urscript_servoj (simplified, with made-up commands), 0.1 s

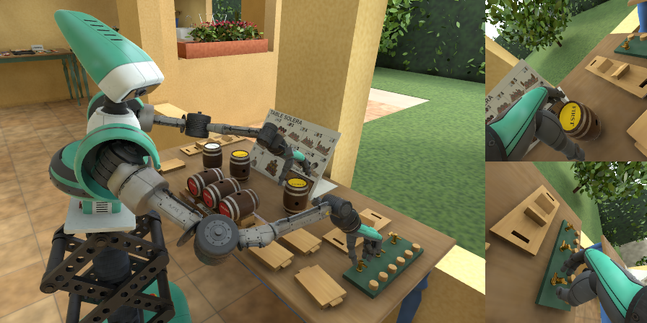R joints 62 46 -42 65 46 -58 -1, 680 -421 60, 2 -24 -97, 99 11 -1, 30, tips 15 24 125, 24 69 126, 6 69 125, -10 40 66, -22 39 60. L joints 85 0 -72 68 30 -85 68, 635 -83 155, 8 2 -100, -99 -12 -8, 96, tips 15 15 122, 21 -109 123, 4 -109 124, -12 -109 120, -29 -108 100. Torso joints 204. Base. Camera 104 -953 712, 31 84 -44, 94 -34 2
right: servoj([1.0821, 0.8029, -0.7385, 1.1395, 0.8048, -1.0107, -0.0130])
right: rq_move(175)
right: set_thumb([0.015, 0.024, 0.125])
right: set_index([0.024, 0.069, 0.126])
right: set_middle([0.006, 0.069, 0.125])
right: set_ring([-0.010, 0.040, 0.066])
right: set_little([-0.022, 0.039, 0.060])
left: servoj([1.4839, 0.0040, -1.2572, 1.1878, 0.5236, -1.4895, 1.1878])
left: rq_move(0)
left: set_thumb([0.015, 0.015, 0.122])
left: set_index([0.021, -0.109, 0.123])
left: set_middle([0.004, -0.109, 0.124])
left: set_ring([-0.012, -0.109, 0.120])
left: set_little([-0.029, -0.108, 0.100])
set_torso([0.204])
set_base([0.000, 0.000, 0.0000])

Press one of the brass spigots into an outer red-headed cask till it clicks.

right: servoj([1.0616, 0.7964, -0.7396, 1.1219, 0.7967, -0.9731, -0.0146])
right: rq_move(176)
right: set_thumb([0.015, 0.025, 0.124])
right: set_little([-0.021, 0.039, 0.060])
left: set_ring([-0.012, -0.110, 0.120])
left: set_little([-0.028, -0.107, 0.101])
set_base([0.000, 0.000, -0.0006])
